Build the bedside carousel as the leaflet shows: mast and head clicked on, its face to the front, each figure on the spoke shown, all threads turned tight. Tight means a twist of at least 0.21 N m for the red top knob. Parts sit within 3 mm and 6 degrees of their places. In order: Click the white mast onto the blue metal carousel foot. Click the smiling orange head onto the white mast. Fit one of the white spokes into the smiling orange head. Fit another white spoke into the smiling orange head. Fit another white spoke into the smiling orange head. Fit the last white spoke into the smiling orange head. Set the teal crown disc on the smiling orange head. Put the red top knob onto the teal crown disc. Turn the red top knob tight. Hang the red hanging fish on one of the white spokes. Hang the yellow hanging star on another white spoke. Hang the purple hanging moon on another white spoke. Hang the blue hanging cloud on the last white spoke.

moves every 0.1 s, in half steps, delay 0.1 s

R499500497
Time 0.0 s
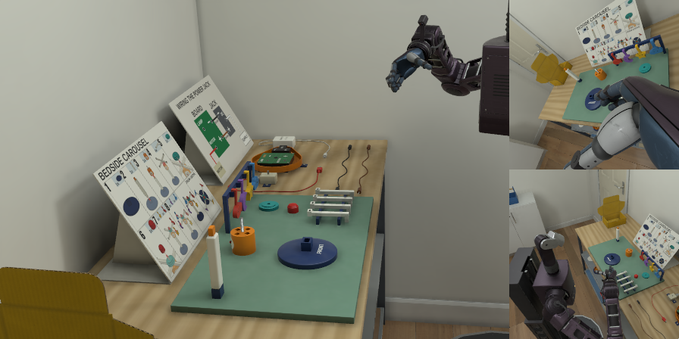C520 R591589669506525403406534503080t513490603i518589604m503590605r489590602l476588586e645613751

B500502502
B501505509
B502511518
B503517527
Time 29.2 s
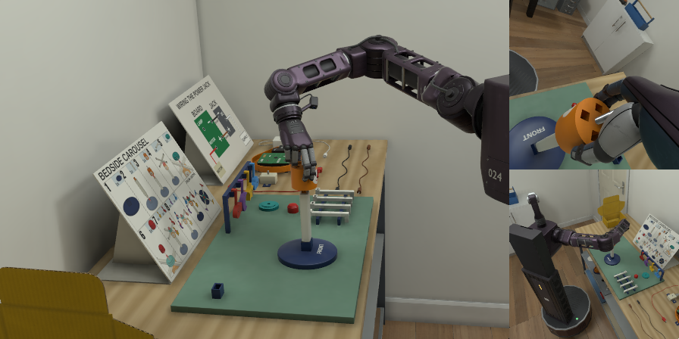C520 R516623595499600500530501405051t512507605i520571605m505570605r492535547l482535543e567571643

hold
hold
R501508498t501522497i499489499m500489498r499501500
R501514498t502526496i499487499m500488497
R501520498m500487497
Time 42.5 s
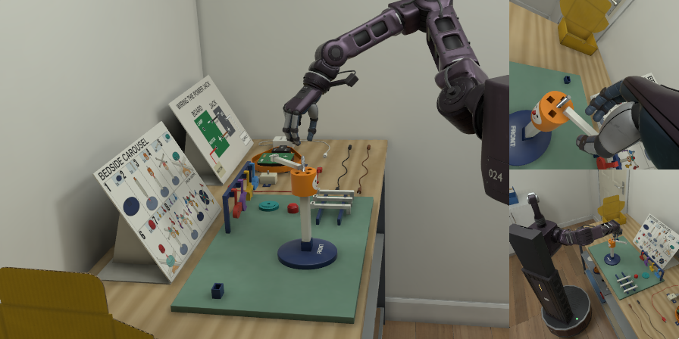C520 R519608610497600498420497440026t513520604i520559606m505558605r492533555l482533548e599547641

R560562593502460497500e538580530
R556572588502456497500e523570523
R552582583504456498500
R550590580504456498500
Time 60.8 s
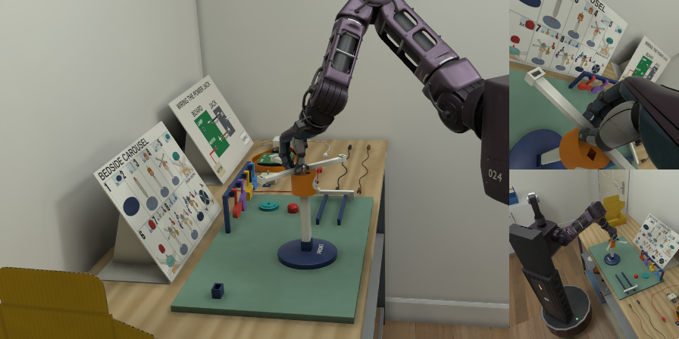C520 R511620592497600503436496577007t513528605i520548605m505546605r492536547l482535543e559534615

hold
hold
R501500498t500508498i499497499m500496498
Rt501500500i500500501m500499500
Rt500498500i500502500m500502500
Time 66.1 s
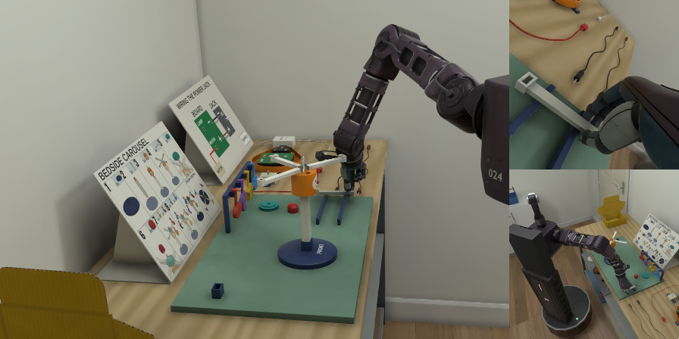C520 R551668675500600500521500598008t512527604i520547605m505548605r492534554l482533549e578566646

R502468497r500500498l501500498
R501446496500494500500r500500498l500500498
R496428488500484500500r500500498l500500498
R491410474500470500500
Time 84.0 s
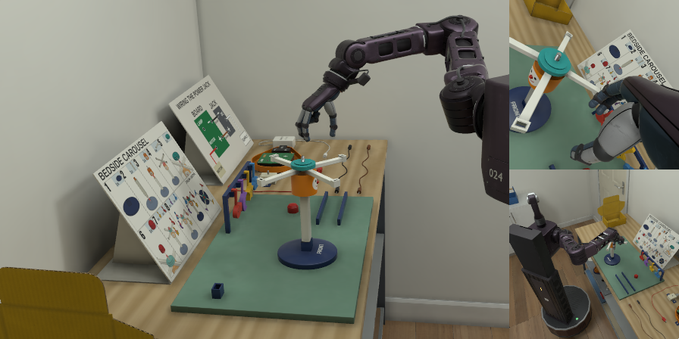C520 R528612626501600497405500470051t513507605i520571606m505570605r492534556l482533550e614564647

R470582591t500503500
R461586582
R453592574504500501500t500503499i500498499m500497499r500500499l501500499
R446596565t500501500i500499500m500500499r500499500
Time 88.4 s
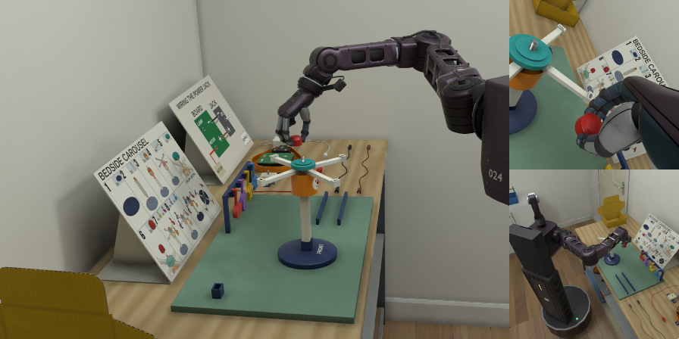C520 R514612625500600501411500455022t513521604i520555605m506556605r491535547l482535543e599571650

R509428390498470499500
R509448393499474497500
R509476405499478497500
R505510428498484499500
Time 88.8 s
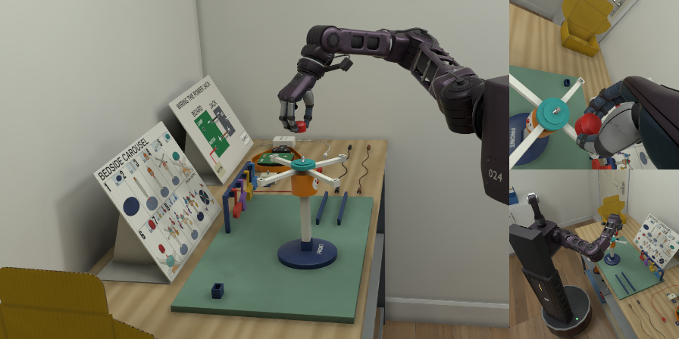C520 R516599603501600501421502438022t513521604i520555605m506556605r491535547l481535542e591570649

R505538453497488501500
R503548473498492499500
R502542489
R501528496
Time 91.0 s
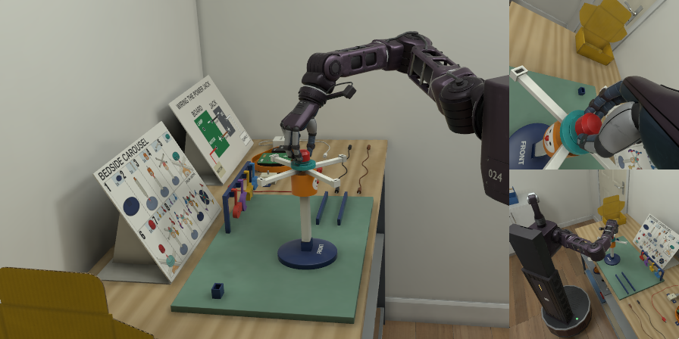C520 R516613595501600499425500434022t513521604i520555605m506556605r491535547l481535542e587571649

R502500497501576498500
R501502498501592498500
R501502498500604500500
R499500497502608501500t503514496r500501500e439482483
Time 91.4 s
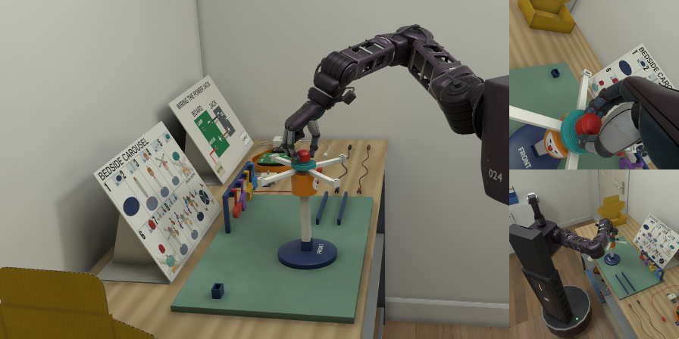C520 R517613595501600498401501485022t512521604i520555605m506556605r491535547l481535542e588567648

R499500497502596501500e430468472
R499500497500576500500e444446465
R501500498500562500500e458424455
R502500497500558500500e463412444
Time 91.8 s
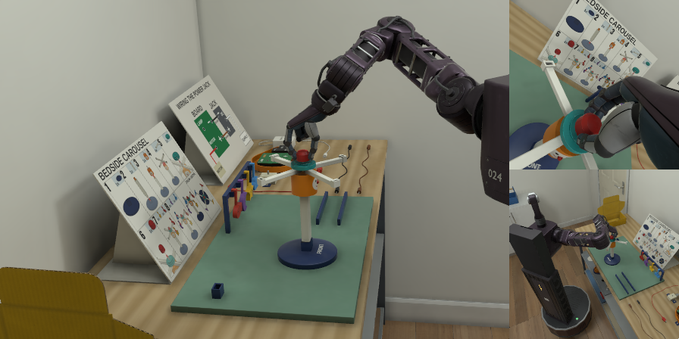C520 R516613595500600498411501546022t513521604i520555605m506556605r491536547l481535542e575560643

R502500497500560500500e463408429
R501502496500554500500t501512497i499494498m499494498e469414424
R501500496500516500500t501504499i500498499m500498499e499434448
R501500498500470500500t500499500i500501500m500501500
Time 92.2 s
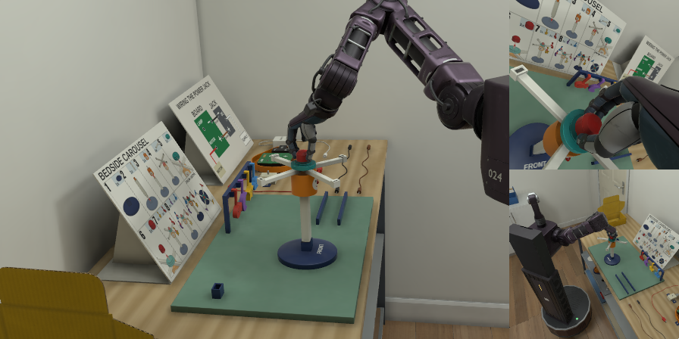C520 R516613595499600499435500576022t513521604i520555605m505556605r491536547l481535542e568542630

R503500499498426499500t501497500i500503500m501503500
R503500499500402500500t500495500i500505500m500505500e579526555
R501500498500392500500t499494500i500507500m500506500r500500501l500500501
R502500497501392498500t499497500i500505500r500498505l501498504
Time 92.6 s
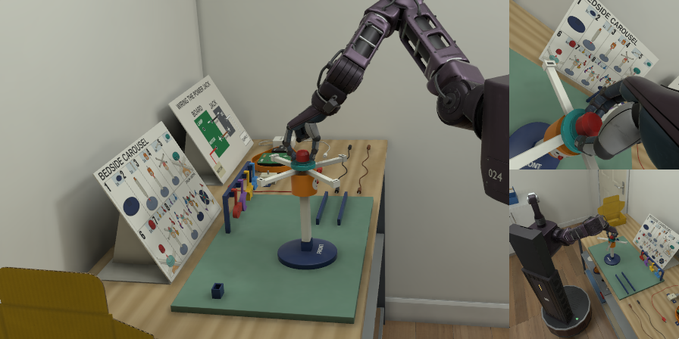C520 R517614595500600498405501531030t514517604i520560605m506561605r491536547l481535542e578541634

R501498498502402501500r500499504l500499503
R498496499501416503500r500499505l501499505e530514516
R496496502501422503500r500499504e515568542
R497500501502416501500l501499503e499614559
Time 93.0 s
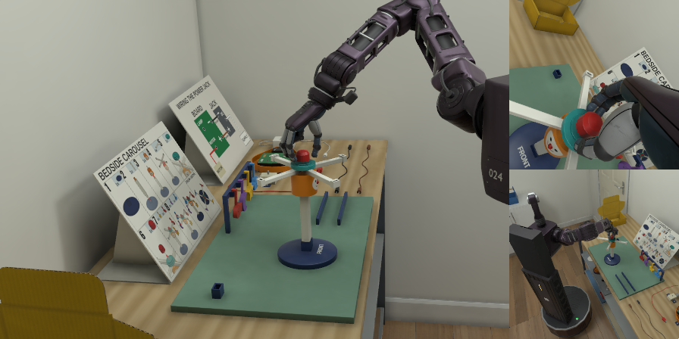C520 R517613595501600499406500466036t513515604i520564605m506564605r491535552l482533547e589543638

R499502497500406500500r500500502
R502500494500398500500r500500501l500500501
R500498493502392501500i500499500m500499500l500500501
R501498496502400501500t500504500i500496500m500495500
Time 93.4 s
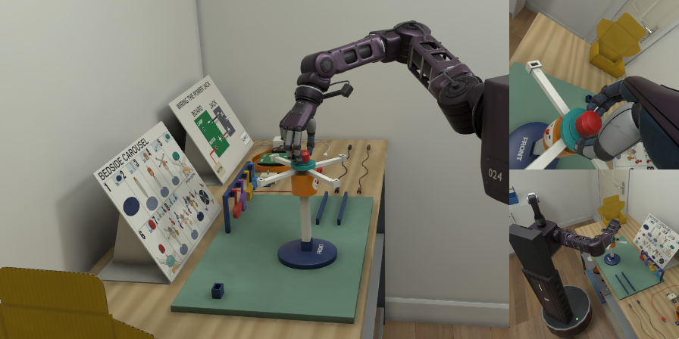C520 R517613595500600499448499415036t513515604i520564605m506564605r491534555l482533550e586564647

R499500497502420501500
R501500498503448499500t499504500i500496500m500495500
Rt499503500i500496500m500495500
R501500498501494498500t500503500i500496500m500495500
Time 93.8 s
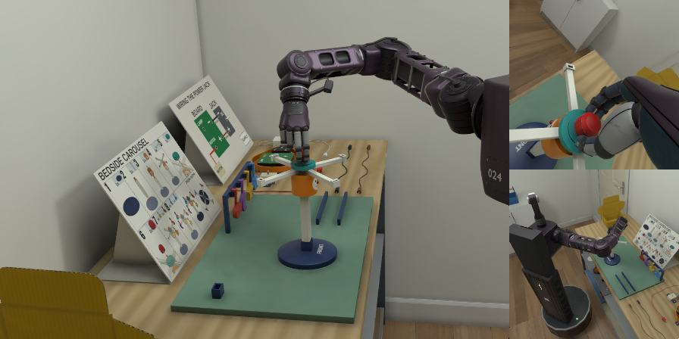C520 R516613595500600500495500400027t513519604i520559605m506558605r491534555l482533550e575574646

Rt500503500i500496500m499500500
R501500498t500499500i500496500m500501500
Rt500502500i499499500m500498499
Rt501508498i499497499m500494498r500500499l500500499
Rt501509498r500500497l501500498
R502500501t501510498i499496499
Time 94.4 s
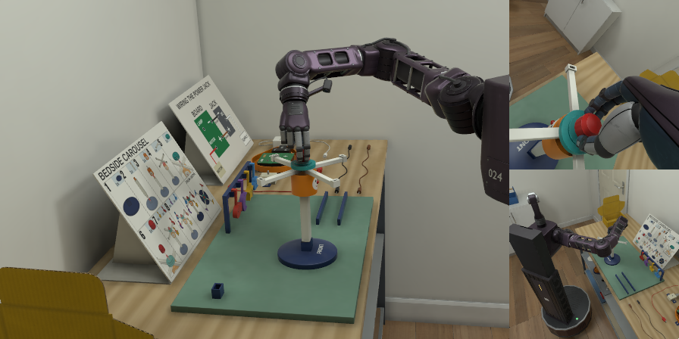C520 R517613595500600500496500400024t512520604i520556605m505556605r491534555l482533550e574574646

Rm500495499l501500498
Rr500500498l500500498
Rm500494498r500500498l500500498
Rr500500498l500500498
R501500498502506501500
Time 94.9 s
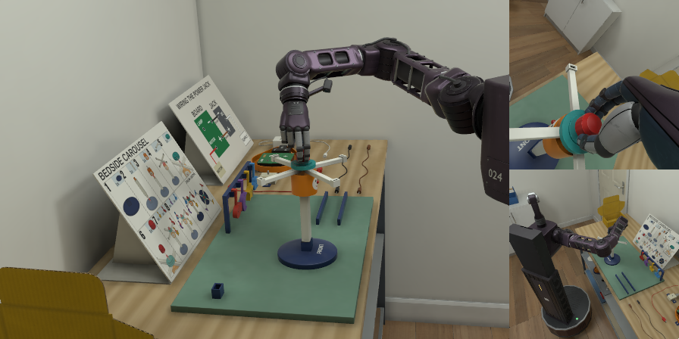C520 R517613595500600500496500400023t513521604i520556605m506556605r492534551l482533547e574574646

R501500498502528501500t501509498r500500498l500501498
R501500498500554500500
R501500498500580500500t501511498i500495499r500501498
R501500498500598500500t501512497i499494498m499493498l500501499
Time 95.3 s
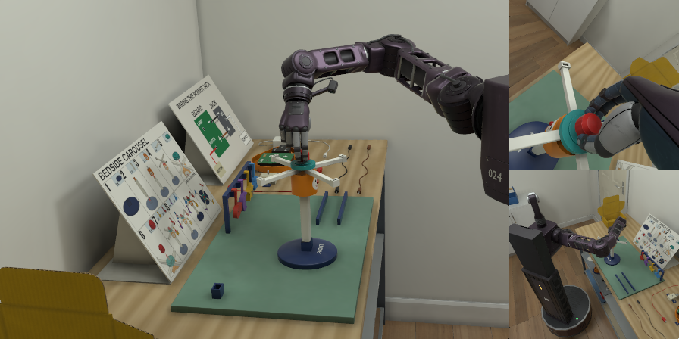C520 R516613595500600500477500403023t512521604i520556605m506556605r492534549l482534544e579571647

R501500498500602500500t501513496m499492497
R503500499500596500500r500501499l500501499
R501500498499588502500
R502500497499582502500e504422462
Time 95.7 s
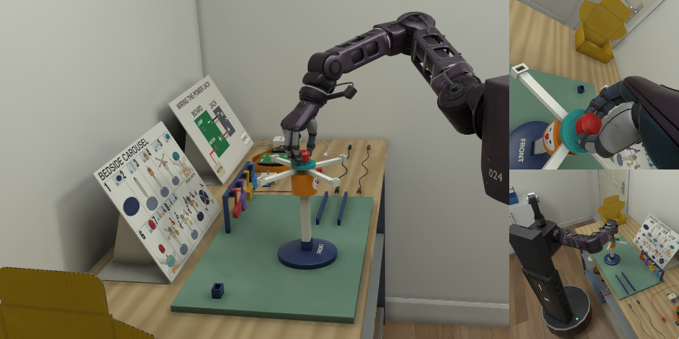C520 R517613596501600501420501439022t512522604i520556605m505556605r492535548l482535543e589556645

R502500497500580500500
R501500498500592500500e468486486
R499500497500604500500
R498498499501612503500e422494472
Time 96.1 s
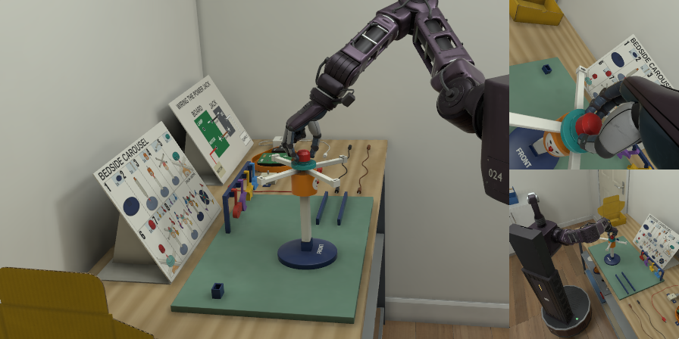C520 R517613595501600500400501496022t512522604i520556605m505556605r492535547l482535543e587545639

R500498500502612501500e418448433
R501500498502596501500e432416401
R502500494500572500500t500511498m500493498r500501500e452422403
R502498497500524500500t500505499i500498499m500497499
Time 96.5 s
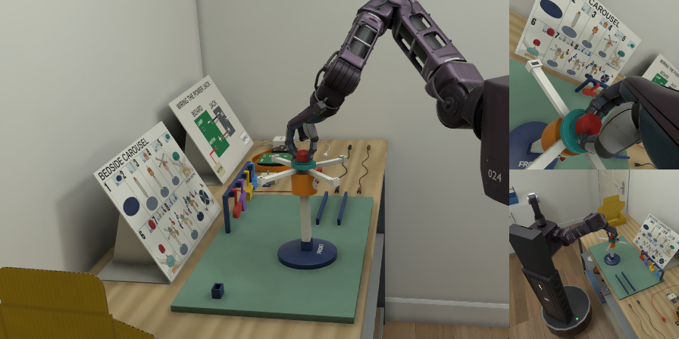C520 R516613596500600500424500565022t512521604i520556605m505556605r492535547l482535543e572537627

R501498498500474500500t500499500i500501500m500501500r500499500
R502500501498430499500t501498500i500503500m500503500r500499500e553518550
R503500499498404499500t500496500i500505500m500505500
R504498498500390500500e581522552
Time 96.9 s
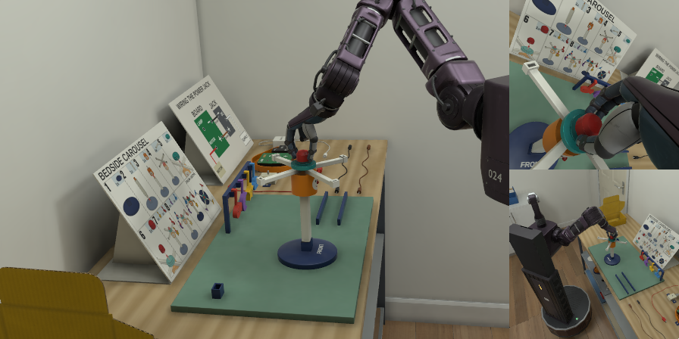C520 R516613595501600500419501558026t513519604i520557605m505558605r492535547l482535543e574533625

R504500498500390500500m500504500r500500501l500500501
R501500498500404500500i500502500r500500503l500500502
R498498499501422503500t500499500r500499503l500499503e525506510
R496496499501434503500r500499506l501498504e518554546
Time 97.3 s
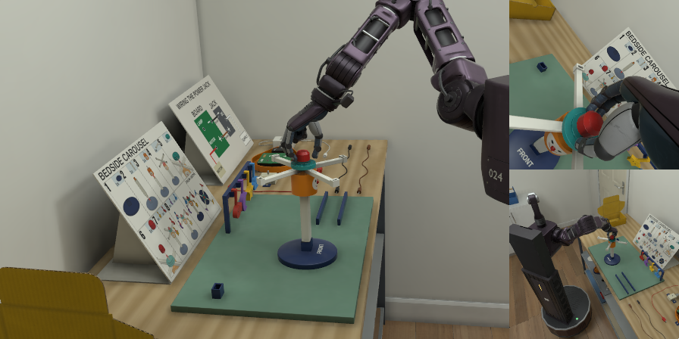C520 R517614595501600500400501494033t513516604i520561605m505562605r492535548l482535543e587536632

R497498501499430502500i500501500r500499504l501499504e511612577
R500500500500416500500r500500503l500500502
R501500496500402500500r500500502l500500501
R500500493503396499500l500500501
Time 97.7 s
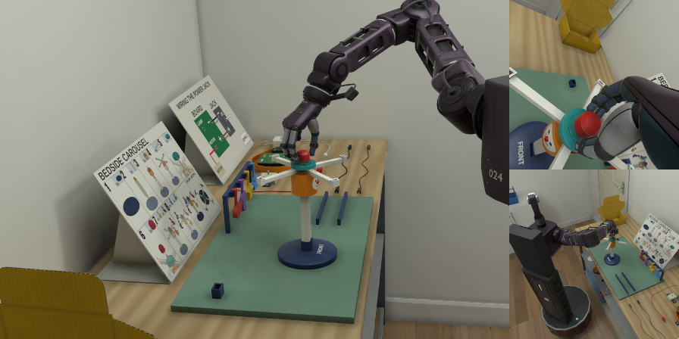C520 R517613596500600500421500439035t513516604i520563605m505563605r492534554l482533548e590554644

R500500493503394499500t500504500i500496500m500495500l500499502
R501500496500408500500
R501500498500432500500i500496501m500495500
R501500498503464499500t500503501i500497501m500495500
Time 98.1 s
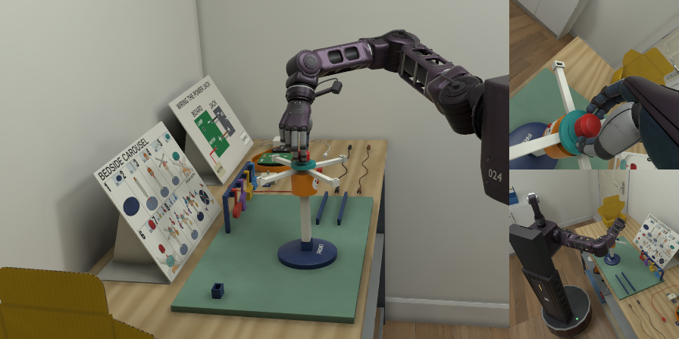C520 R516613595500600499480499402029t513518604i520560605m505560605r492534555l482533550e578570647

R501500498503488499500t500498500i500496500m500495500
Ri500494500m500495500
Ri500494500m500501500
Ri500495500
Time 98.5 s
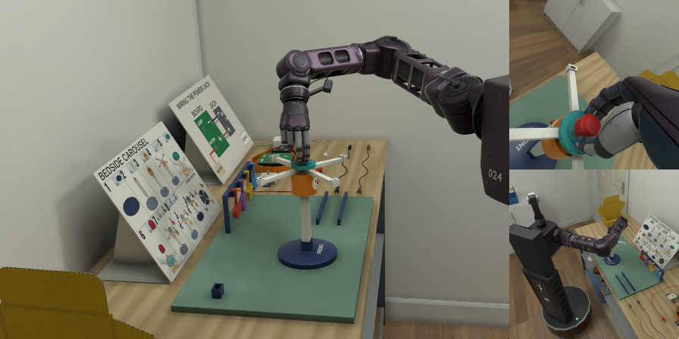C520 R517613595500600500496499400025t513517604i520556605m505555606r492534555l482532550e575573646

Rt500505500i500498499m500497499
R502500501500504500500t500510499i499496498m500494498r500500498l501500498
R500500500500526500500t500507499i499497499
R501500498500554500500t500507499i499495499r500500497l501500498
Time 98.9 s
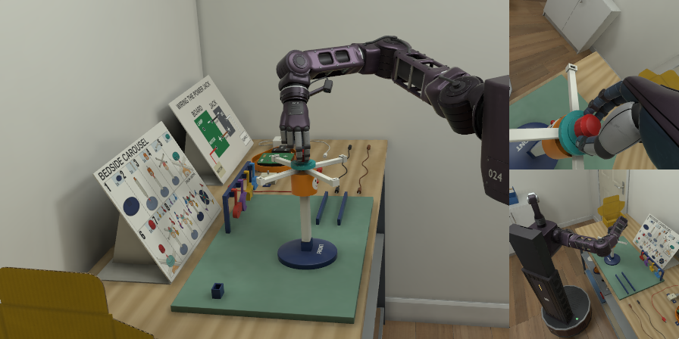C520 R517613595500600500495500400023t513519604i520554605m505555605r492534555l482532550e575573646

R503500499502582501500t501508498i499495498m500494498l501500498
R503500499502600501500t502510498i499494498m500493498r500500498
R500500500500602500500t502511498r500500498l500500498
R500500500500594500500t502512497i499493498m500492497r500500498l500500498
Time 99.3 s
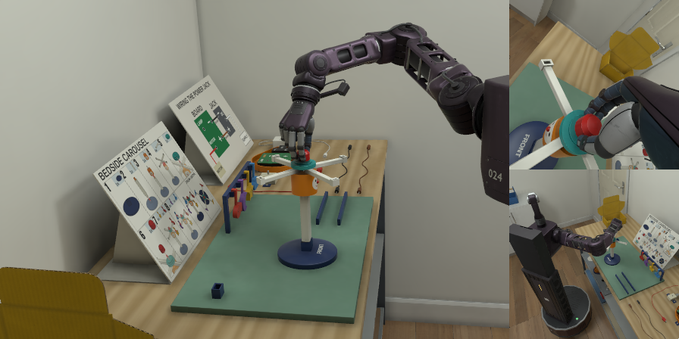C520 R517613595500600501445501416022t512520604i520554605m505555605r492534552l483533547e585563647

R501500498499586502500t502513497i499492498m500491497r500500498l500500498
R502500497499580502500r500500498e502416453
R505500496498574499500m499491497l500501498e491478484
R502500497500584500500r499501498e475516505
